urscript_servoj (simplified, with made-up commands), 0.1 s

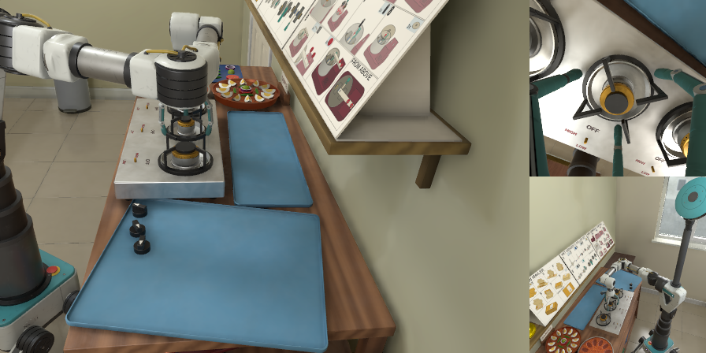R joints 80 84 -73 114 -91 93 -7, 404 -382 87, 0 0 -100, -81 -59 0, 129, tips 0 -70 199, 62 37 199, -60 35 199. Torso joints 305. Base. Camera -569 -1094 665, 78 35 -53, 45 -89 8
servoj([1.3933, 1.4697, -1.2822, 1.9905, -1.5813, 1.6210, -0.1146])
rq_move(67)
set_thumb([0.000, -0.070, 0.199])
set_index([0.062, 0.037, 0.199])
set_middle([-0.060, 0.035, 0.199])
set_torso([0.305])
set_base([0.000, 0.000, 0.0000])

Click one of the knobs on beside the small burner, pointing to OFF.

servoj([1.4336, 1.4610, -1.2409, 1.9851, -1.5465, 1.6939, -0.1101])
rq_move(55)
set_thumb([0.000, -0.075, 0.199])
set_index([0.064, 0.038, 0.199])
set_middle([-0.065, 0.037, 0.199])
